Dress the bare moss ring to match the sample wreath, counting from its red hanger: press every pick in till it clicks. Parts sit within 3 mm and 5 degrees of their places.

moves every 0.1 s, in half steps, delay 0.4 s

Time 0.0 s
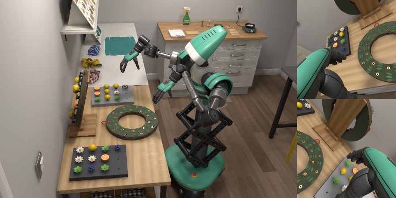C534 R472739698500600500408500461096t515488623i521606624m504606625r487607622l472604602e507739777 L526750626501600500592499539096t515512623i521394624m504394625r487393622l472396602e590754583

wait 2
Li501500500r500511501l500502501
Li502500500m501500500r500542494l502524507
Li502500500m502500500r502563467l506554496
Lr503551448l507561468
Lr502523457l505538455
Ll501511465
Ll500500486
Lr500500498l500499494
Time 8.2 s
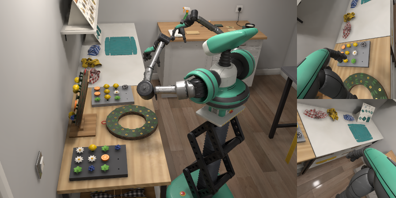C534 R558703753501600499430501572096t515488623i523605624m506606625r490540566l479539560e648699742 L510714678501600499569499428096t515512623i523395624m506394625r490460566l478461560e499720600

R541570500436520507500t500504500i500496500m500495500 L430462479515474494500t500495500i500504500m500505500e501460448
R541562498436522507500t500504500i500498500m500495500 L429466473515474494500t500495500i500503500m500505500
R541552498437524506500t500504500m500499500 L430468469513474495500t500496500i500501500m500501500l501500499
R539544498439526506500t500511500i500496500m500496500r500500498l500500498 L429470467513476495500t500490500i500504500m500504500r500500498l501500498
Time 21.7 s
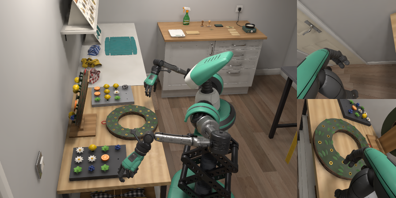C534 R510784692501600500446500416063t515508624i524585626m506585625r490540566l478539560e586776745 L481773491500600500578500562062t515491624i524415626m506414625r490460566l479461560e586729503

hold
hold
R488504511499508498500 L498498501
R479504524499516498500 L500492500
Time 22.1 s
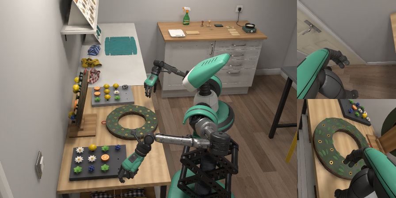C534 R511784692499600500446500416063t515508624i524585626m506585625r490540566l478539560e585779745 L481773491500600500578500562062t515491624i524415626m506414625r490460566l479461560e587730504

R466506538500526500500
R456508547500534500500
R452510552500538500500
R452510554500538500500
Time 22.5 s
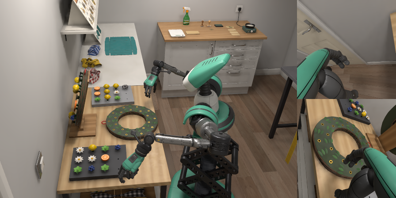C534 R508785695500600500442500419063t515508624i524585626m506585625r490540566l478539560e585779745 L481772491500600500578500562062t515491624i524415626m506414625r490460566l479461560e586730504

R452510554502538501500
R452510552502538501500
R452508552501538502500
R452508552500538500500
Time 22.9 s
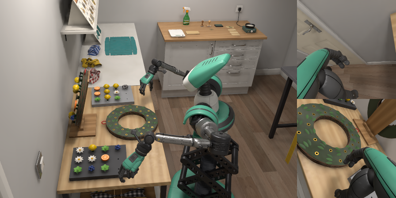C534 R499787705501600500424500436063t515508624i524585626m506585625r490540566l478539560e585778745 L481772491500600500578500562062t515491624i524415626m506414625r490460566l479461560e586730504

R452510552500538500500
R452510552500538500500
R450508553502538501500
R452508552502538501500
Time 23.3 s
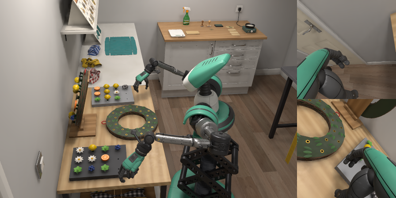C534 R489788716501600500409501458063t515508624i524585626m506585625r490540566l478539560e583778744 L481772491500600500578500562062t515491624i524415626m506414625r490460566l479461560e586730504

R452510552501538502500
R452510552501538502500
R450510553502538499500
R452508552502538499500
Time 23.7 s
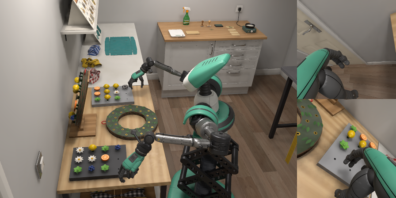C534 R479790727501600500401501484063t515508624i524585626m506585625r490540566l478539560e577778743 L481772491500600500578500562062t515491624i524415626m506414625r490460566l479461560e586730504

R451508550501538502500
R451508550501538502500
R452510552502538501500
R453510550502536499500
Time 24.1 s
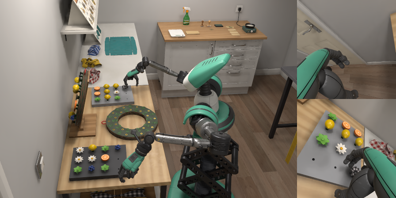C534 R469792738501600500401501511063t515508624i524585626m506585625r490540566l478539560e570777739 L481772491500600500578500562062t515491624i524415626m506414625r490460566l479461560e586730504

R461510539502530501500
R472510528502520501500
R487506514502510501500
hold
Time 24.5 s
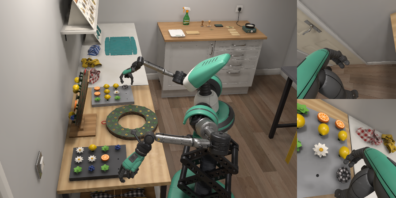C534 R459794748501600499407501537063t515508624i524585626m506585625r490540566l478539560e561774734 L481772491500600500578500562062t515491624i524415626m506414625r490460566l479461560e586730504

hold
R500500500500500500500
hold
hold
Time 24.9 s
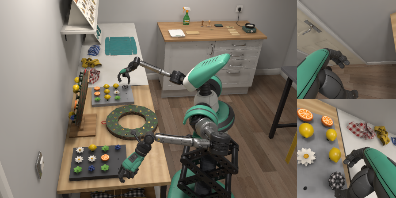C534 R456795752501600500411501545063t515508624i524585626m506585625r490540566l478539560e558772732 L481772491500600500578500562062t515491624i524415626m506414625r490460566l479461560e586730504

hold
hold
hold
L502500499
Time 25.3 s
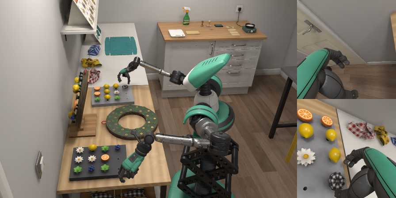C534 R456795752501600500411501545063t515508624i524585626m506585625r490540566l478539560e558772732 L481772491500600500578500562062t515491624i524415626m506414625r490460566l479461560e586730504

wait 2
L500500500
hold
Le501514496
L502500499e501536487
Le495554483
L499500498e491558482
L500502500500500500500e488556485
L500500500e489552488
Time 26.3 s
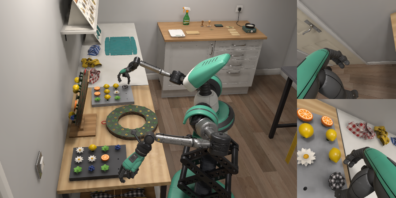C534 R456796752501600500411501545063t515508624i524585626m506585625r490540566l478539560e558772732 L482772491500600500578500562062t515491624i524415626m506414625r490460566l479461560e586733503

Le485548491
Le486546493
R500498500 L500500500e486542495
Le482542496
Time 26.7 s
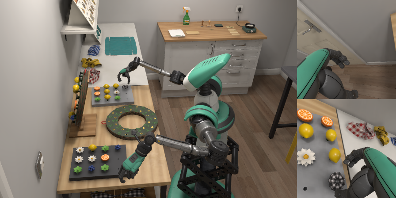C534 R456795752501600500411501545063t515508624i524585626m506585625r490540566l478539560e558772731 L481772490500600500578500562062t515491624i524415626m506414625r490460566l479461560e584745500

Le485538498
L500500500e481536499
Le485538500
Le484534500
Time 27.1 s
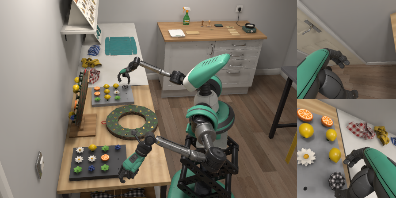C534 R456796752501600500411501545063t515508624i524585626m506585625r490540566l478539560e558772732 L481772490500600500578500562062t515491624i524415626m506414625r490460566l479461560e581754498

Re499502498 Le482532503
Re503494503 L501500502502500499500e482532503
Le485532504
L502502499e483530505
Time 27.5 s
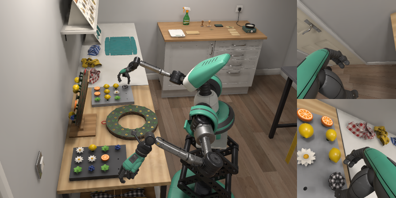C534 R456796752501600500411501546063t515508624i524585626m506585625r490540566l478539560e558772732 L481772490500600500578500562062t515491624i524415626m506414625r490460566l479461560e578761498

Le486520504
hold
hold
hold
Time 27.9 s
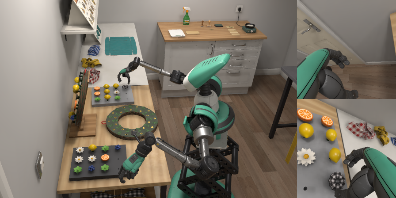C534 R456796752501600500411501546063t515508624i524585626m506585625r490540566l478539560e558771732 L481772491499600501578500562062t515491624i524415626m506414625r490460566l479461560e574768499

hold
L482504509500502500500
L460512521498504501500
L436520531498506501500
L421524539500508500500
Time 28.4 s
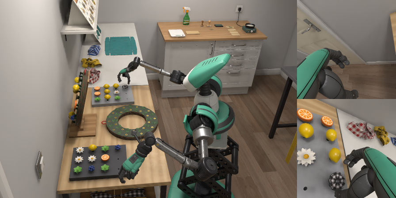C534 R456795752501600500411501546063t515508624i524585626m506585625r490540566l478539560e558771732 L482772491500600501578500562062t515491624i524415626m506414625r490460566l479461560e574769499

L412526544500510500500
L410526544500510500500
L410526544501510502500
L410526544501510502500
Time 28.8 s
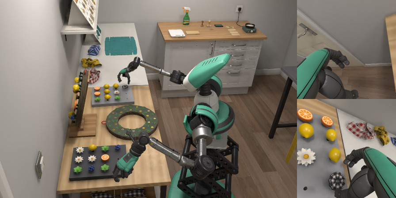C534 R456795752501600500411501546063t515508624i524585626m506585625r490540566l478539560e558771732 L470776496500600500581500559062t515491624i524415626m506414625r490460566l479461560e567764499

L410526544499510502500
L408526545499510502500
L410526544501508502500e427468536
L410526544501508502500e426468542
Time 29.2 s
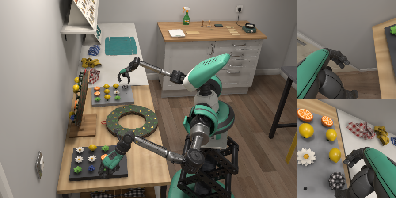C534 R456796752501600500411500546063t515508624i524585626m506585625r490540566l478539560e558771732 L452782505501600500585499553062t515491624i524415626m506414625r490460566l479461560e554756502

L410524544499510502500e424472549
L410526544499510502500e423480560
L408526545499510502500
L412524542499510502500
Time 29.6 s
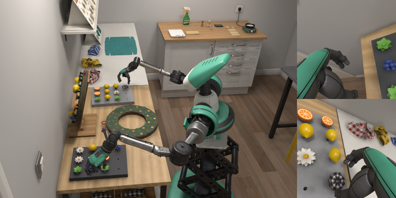C534 R456795752501600500411500546063t515508624i524585626m506585625r490540566l478539560e558771732 L433787515501600500588499548062t515491624i524415626m506414625r490460566l479461560e539749510

L429522535501508502500
L448514524501504502500
L473506513
hold
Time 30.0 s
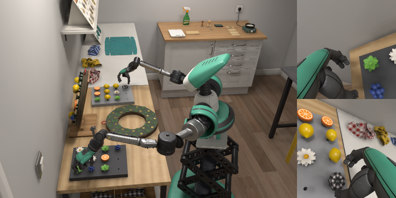C534 R456796752501600500411500546063t515508624i524585626m506585625r490540566l478539560e558771732 L415793524501600499591499541062t515491624i524415626m506414625r490460566l479461560e522746524

hold
L499498498
hold
hold
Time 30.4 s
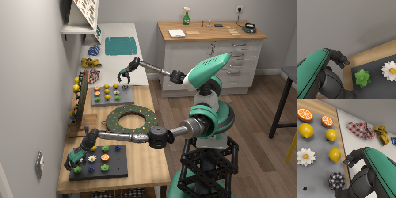C534 R456796752501600500411501546063t515508624i524585626m506585625r490540566l478539560e558771732 L408795527501600500592500539062t515491624i524415626m506414625r490460566l479461560e516748532

R505520505
R508538508
R508548508
R503542503499502502500t500503500i500498500m501497500
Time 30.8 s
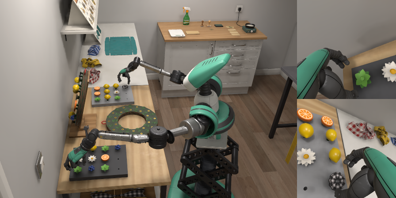C534 R456796752501600500411501546063t515508624i524585626m506585625r490540566l478539560e558771732 L408795527500600500592500539062t515491624i524415626m506414625r490460566l479461560e516748532

R500530500t500508500i500492500m501492500
R500516500500500500500t500512500i500488500m500488500
R500504500t500511500i500488500m500488500
Rt500510500i500489500m500489500
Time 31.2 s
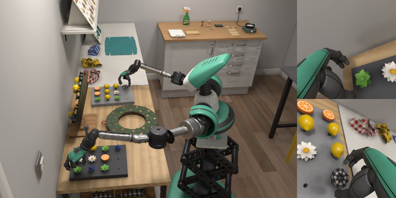C534 R457804753500600500411500546062t515508624i524585626m506585625r490540566l478539560e561775733 L408795527500600500592500539062t515491624i524415626m506414625r490460566l479461560e516748532

Rt500502499i500499499m500499499
R502498499t501508499i499499499m500499499r500501498l501500498
R502486499t501513498i499498499m500498498r500500497
R500470500i499496499m500496498r500500497l501500497
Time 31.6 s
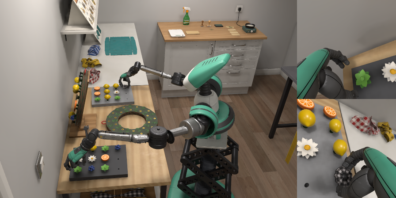C534 R457806753500600500411500546044t515515625i524574626m507574626r490540566l478539560e561776733 L408795527500600500592500539062t515491624i524415626m506414625r490460566l479461560e516748532

R500448500t501512498i499493499m500493498r500500497
R500438494r500500497l501500497
R495450466500494500500r500500497
R489472433500488500500r500500497l500500498
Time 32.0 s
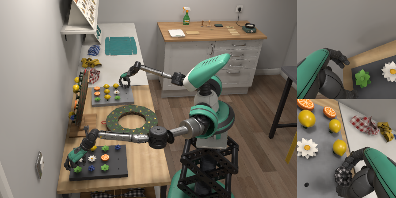C534 R457803753500600500411500546044t515517624i524575625m507576625r490540564l479539558e561775733 L408795527500600500592500539062t515491624i524415626m506414625r490460566l479461560e516748532

R484488409500484500500r500501497l500500498
R482494399500482500500
R483496395500480500500t500513498r500501498l500501498
R483496395500480500500
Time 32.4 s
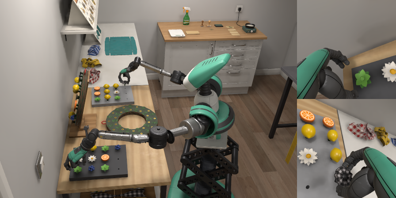C534 R456794747500600500409500542043t515517624i524574625m507575625r490540560l479539555e558773732 L408795527500600500592500539062t515491624i524415626m506414625r490460566l479461560e516748532

R483496395500480500500e477500477
R483498395500482500500t501512498r499501499l500501499
R483498395498482501500
R481496395498480501500
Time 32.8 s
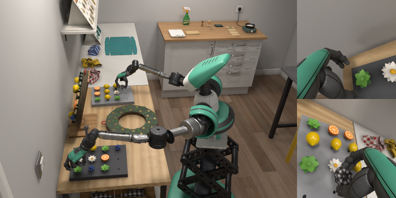C534 R452793726500600500405500530043t515517624i524574625m507575625r490541558l479540552e555775727 L408795527500600500592500539062t515491624i524415626m506414625r490460566l479461560e516748532

R481496395500480500500r500501499l500501499
R483498395500482500500
R483500395498482501500
R483498395498480501500
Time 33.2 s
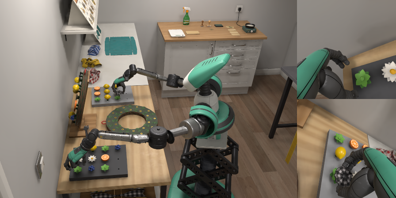C534 R448793704500600500401500517043t515517624i524574625m507575625r490542557l478541551e549775721 L408795527500600500592500539062t515491624i524415626m506414625r490460566l479461560e516748532

R483496397500480500500
R483496397500482500500
R483498395500482500500e473480443
R483498395500480500500
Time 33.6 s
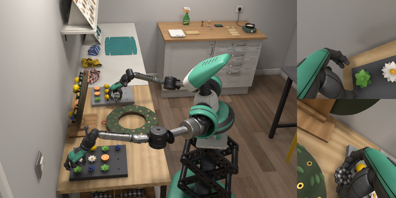C534 R444793683500600499400500503043t515517624i524574625m507575625r490542556l478542551e543774711 L408795527500600500592500539062t515491624i524415626m506414625r490460566l479461560e516748532

R483498395501480502500
R484498399499482502500
R486498417498486501500e485474444
R490496439500490500500e492470461
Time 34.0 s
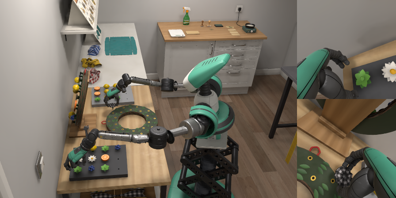C534 R440792661501600500401501489043t515517624i524574625m507575625r490542556l478542551e537770699 L408795527500600500592500539062t515491624i524415626m506414625r490460566l479461560e516748532

R496498468501494502500e495480483
Re499496498
hold
hold
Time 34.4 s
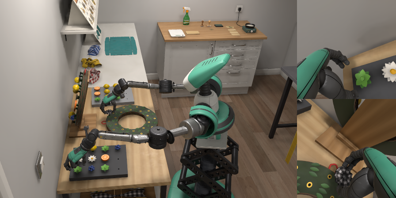C534 R437792644501600500402501479043t515517624i524574625m507575625r490542556l478542551e534765687 L408795527500600500592500539062t515491624i524415626m506414625r490460566l479461560e516748532

R500516500
R501534502e501506512
R501538502e502504514
R499526504e501500510
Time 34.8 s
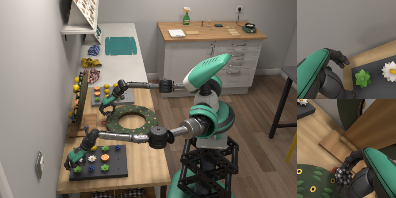C534 R437792642500600500402500478043t515517624i524574625m507575625r490542556l478542551e533765687 L408795527500600500592500539062t515491624i524415626m506414625r490460566l479461560e516748532

R499518502e501500504
R497514503e499496502
R497510503
R497508503
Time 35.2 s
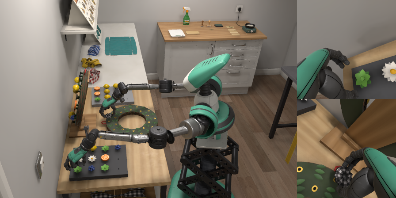C534 R437799643500600500402500478043t515517624i524574625m507575625r490542556l478542551e534766689 L408795527500600500592500539062t515491624i524415626m506414625r490460566l479461560e516748532

R499504502
R502504499
hold
hold
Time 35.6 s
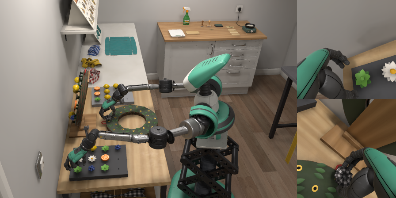C534 R436801643500600500402500478043t515517624i524574625m507575625r490542556l478542551e534765689 L408795527500600500592500539062t515491624i524415626m506414625r490460566l479461560e516748532

hold
hold
R502508499 L496504516500502500500
R502520499 L491512527
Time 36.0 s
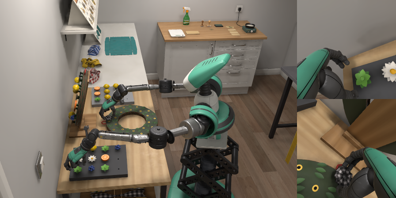C534 R436802643500600500402500478043t515516624i524574625m507574625r490542556l478542551e534766689 L408795527500600500592500539062t515491624i524415626m506414625r490460566l479461560e516748532

R502526499 L492524525
R501524502 L498536509
R502514499 L502542499
Rt500510499i500496500m499496500 L501540498t500497500i500502500m500503500
R501502502t500503500i500499500m500499500 L498530501t500492500i500508500m500508500
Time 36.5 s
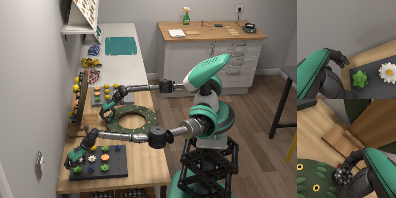C534 R437804643500600500402500478043t515516624i524574625m507574625r490542556l478542551e534768689 L407797531500600500592500539062t515491624i524415626m506414625r490460566l479461560e515749534

R501496502t500499500i500501500m500501500 L498518501t500488500i500512500m500512500
R501494502t500498500i500501500 Lt500489500i500512500m501512500
R500492500t500498500i500502500m500502500 L500500500t500490500i500511500m501511500
R500478500t500498500i500502500m500502500 Lt500500499i500501500m500500499
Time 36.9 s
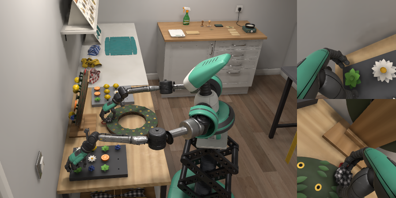C534 R437806643499600500403499478044t515516624i524574625m506575625r490542556l478542551e534768690 L407805531500600500592500539059t515490624i524416626m506416625r490460566l479461560e515752534

R500462500t500496500i500506500m500505500r500499502l500499501 Lt501494499i499501499m500501499r500500499l500500499
R500442500t500498500m500505500r500497503 L502486499t501489498i499503499m499502498r500500497l500500497e502488499
R502434506t499500500i500503500m500503500r500499506l501498505 L502468499t501488498i499505499m500504499l501500497
R504452540500510500500t500497500i500505500m500505500r500499504l501499503e501472529 L500446500t501488498i499507499m500506499r500500497
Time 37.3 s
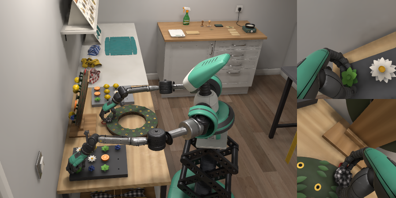C534 R437805643500600500402500478048t515514624i524576625m506576625r490542556l478542551e534767690 L407806531500600500592500539042t515484625i524427626m507427626r490460566l479461560e514752534

R505484583500520500500r500500503l501499506 L504438507r500500497l501499497
R507502612499524498500r500500502 L514446538500502500500i499508499
R506502616499526498500r500500502l500499504 L527462570r500500497l500500498
R506502616500526500500r500500502 L535474588500504500500i499507499m500506498r500500497l500500498e517474479
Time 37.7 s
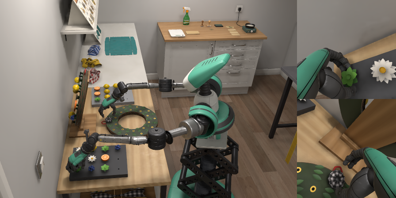C534 R437793644500600500402500478055t515512624i524581625m506581625r490540560l478540554e534762691 L407802531500600500592500539041t515482624i524425626m506426625r490460564l479461557e515749534

R508500616500526500500r500500502 L539474593500504500500
R508502616500526500500r500500502 L538474598502506499500r500499497l500499498
R508502616500526500500e521500548 L539474599501506498500
R506504616502528499500r500500501e522494544 L539478599
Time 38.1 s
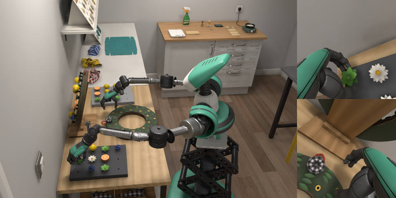C534 R438793666500600500400500496062t515508624i524585625m506585625r490540563l478539559e538763705 L410793540500600500593500538041t515482624i524426626m506426625r490460560l479460554e518745530

R506502616502526499500 L539484599499504498500r500499499l500499499
R506502616500526500500 L539492599500506500500
R508502616500526500500 L539498601502506499500e491486521
R508502616500528500500 L540504599502506499500r499499499e488486524
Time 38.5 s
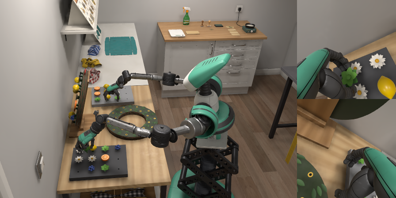C534 R439793690500600500401500514062t515508624i524585625m506585625r490540566l478539559e543764715 L418787560500600500594500534041t515482624i524426626m506427625r490459557l478459552e519741530

R507502612500526500500 L540506599e485488529
R505504590500520500500 L540512599499504498500e482494534
R502504562502514499500 L539508601499506498500e480488542
R502504531502508499500 L539510599499506498500e481490544
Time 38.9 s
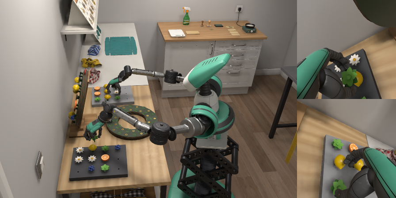C534 R441794714500600500406500533062t515508624i524585625m506585625r490540566l478539559e547763721 L427786580499600500595501531041t515482624i524426626m506427625r490459557l478458551e517738534

L538510598502506499500e481490546
L540510599
L540508599502504499500
L540510599500506500500
